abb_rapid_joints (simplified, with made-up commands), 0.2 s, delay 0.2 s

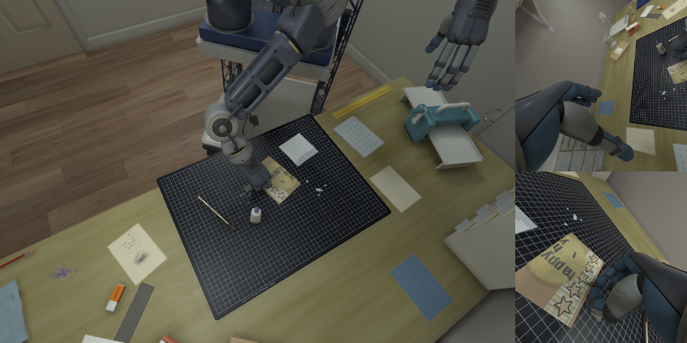R joints -55 74 -57 101 -63 -71 69, 690 105 26, -11 7 -99, 55 84 0, 0, tips 15 28 90, 16 45 92, 5 37 59, -9 34 53. L joints 47 0 -1 119 42 42 -75, 532 373 356, 0 0 -100, -100 0 0, 81, tips 13 10 103, 18 -89 104, 3 -89 105, -11 -90 102. Torso joints 413. Camera 1008 152 666, -47 -9 -88, -26 97 5
T_ROB_R: MoveAbsJ [-54.5,74.0,-56.9,101.3,-63.1,-71.0,69.1], v10, fine, tool0;
T_ROB_R: g_MoveTo 0.3;
T_ROB_R: Set_thumb [14.6,27.7,90.2];
T_ROB_R: Set_index [15.7,44.6,92.1];
T_ROB_R: Set_middle [5.3,36.6,59.1];
T_ROB_R: Set_ring [-8.8,34.2,53.0];
T_ROB_L: MoveAbsJ [46.8,0.3,-1.3,118.8,41.6,42.3,-75.0], v10, fine, tool0;
T_ROB_L: g_MoveTo 80.6;
T_ROB_L: Set_thumb [12.6,10.3,103.3];
T_ROB_L: Set_index [17.8,-89.0,104.3];
T_ROB_L: Set_middle [3.4,-89.5,105.3];
T_ROB_L: Set_ring [-10.6,-90.1,102.1];
Set_torso [413.3];

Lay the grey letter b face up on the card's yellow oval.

T_ROB_R: MoveAbsJ [-59.5,74.4,-55.4,102.3,-60.4,-68.1,69.7], v100, fine, tool0;
T_ROB_R: g_MoveTo 0.5;
T_ROB_R: Set_thumb [14.7,29.1,89.6];
T_ROB_R: Set_index [15.9,42.8,91.2];
T_ROB_R: Set_middle [5.2,36.6,59.6];
T_ROB_R: Set_ring [-8.8,34.1,53.8];
T_ROB_L: MoveAbsJ [46.8,0.4,-1.3,118.9,41.8,42.1,-75.2], v10, fine, tool0;
Set_torso [414.5];
